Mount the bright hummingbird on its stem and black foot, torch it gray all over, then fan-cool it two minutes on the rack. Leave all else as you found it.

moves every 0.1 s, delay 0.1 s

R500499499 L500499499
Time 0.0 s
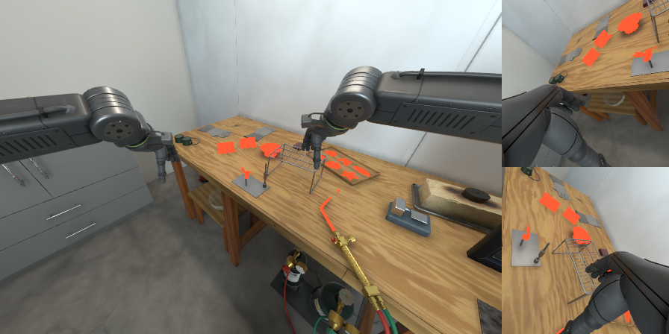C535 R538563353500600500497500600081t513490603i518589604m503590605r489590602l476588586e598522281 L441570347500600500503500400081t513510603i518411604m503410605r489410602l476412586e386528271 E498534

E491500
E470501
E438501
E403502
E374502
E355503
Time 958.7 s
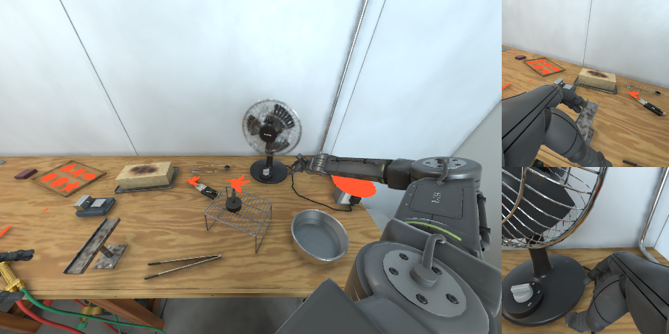C538 R544628406443579524539500592029t513510604i512568606m505536562r492534555l482533550e595563315 L385595284558567547563500423078t513506604i520415605m505416606r492466555l482467550e382566170 E464538

hold
hold
hold
hold
hold
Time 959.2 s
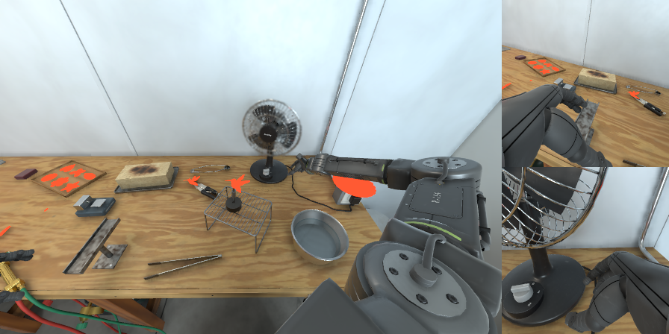C538 R544628406443579524539500592029t513510604i512568606m505536562r492534555l482533550e595563315 L385595284558567547563500423078t513506604i520415605m505416606r492466555l482467550e382566170 E464538

hold
hold
hold
hold
hold
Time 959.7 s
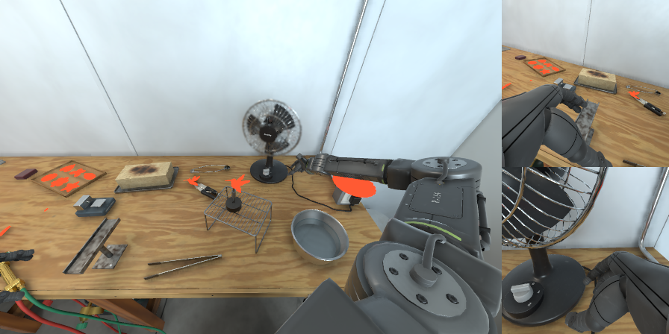C538 R544628406443579524539500592029t513510604i512568606m505536562r492534555l482533550e595563315 L385595284558567547563500423078t513506604i520415605m505416606r492466555l482467550e382566170 E464538

hold
hold
hold
hold
hold
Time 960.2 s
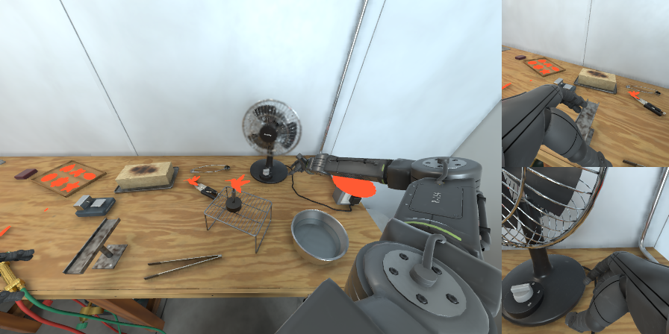C538 R544628406443579524539500592029t513510604i512568606m505536562r492534555l482533550e595563315 L385595284558567547563500423078t513506604i520415605m505416606r492466555l482467550e382566170 E464538

hold
hold
hold
hold
hold
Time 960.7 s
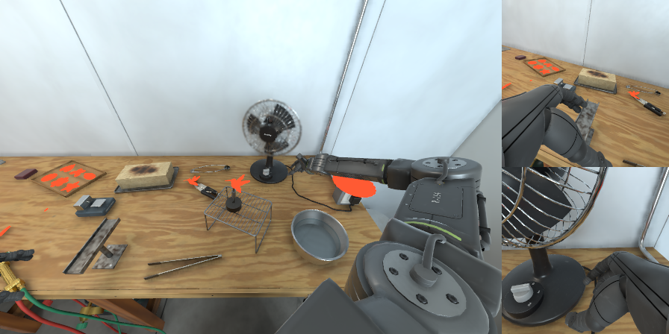C538 R544628406443579524539500592029t513510604i512568606m505536562r492534555l482533550e595563315 L385595284558567547563500423078t513506604i520415605m505416606r492466555l482467550e382566170 E464538

hold
hold
hold
hold
hold
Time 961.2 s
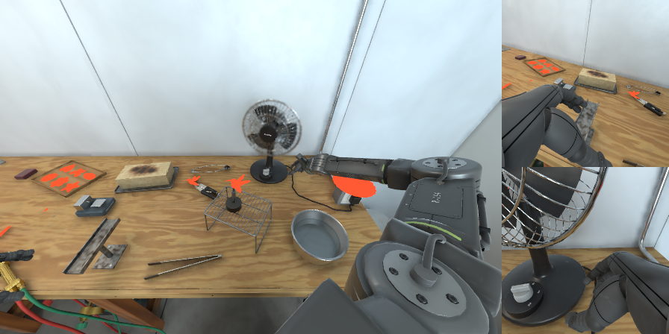C538 R544628406443579524539500592029t513510604i512568606m505536562r492534555l482533550e595563315 L385595284558567547563500423078t513506604i520415605m505416606r492466555l482467550e382566170 E464538

hold
hold
hold
hold
hold
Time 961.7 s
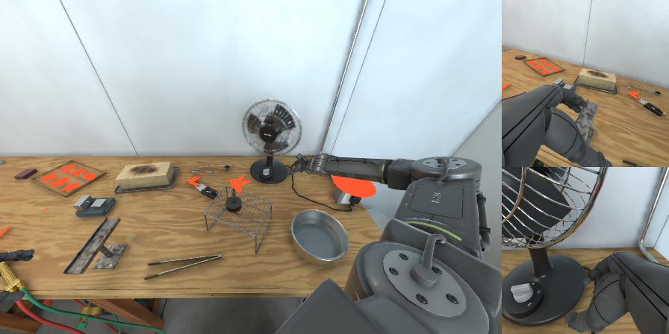C538 R544628406443579524539500592029t513510604i512568606m505536562r492534555l482533550e595563315 L385595284558567547563500423078t513506604i520415605m505416606r492466555l482467550e382566170 E464538

hold
hold
hold
hold
hold
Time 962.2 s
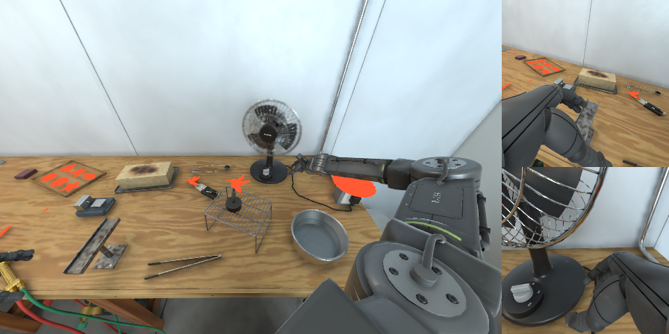C538 R544628406443579524539500592029t513510604i512568606m505536562r492534555l482533550e595563315 L385595284558567547563500423078t513506604i520415605m505416606r492466555l482467550e382566170 E464538

hold
hold
hold
hold
hold
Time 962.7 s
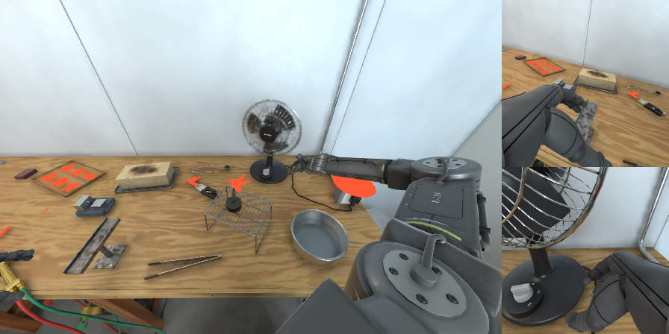C538 R544628406443579524539500592029t513510604i512568606m505536562r492534555l482533550e595563315 L385595284558567547563500423078t513506604i520415605m505416606r492466555l482467550e382566170 E464538

hold
hold
hold
hold
hold
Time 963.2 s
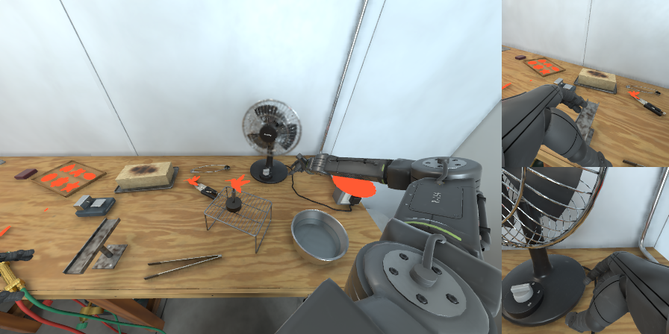C538 R544628406443579524539500592029t513510604i512568606m505536562r492534555l482533550e595563315 L385595284558567547563500423078t513506604i520415605m505416606r492466555l482467550e382566170 E464538

hold
hold
hold
hold
hold
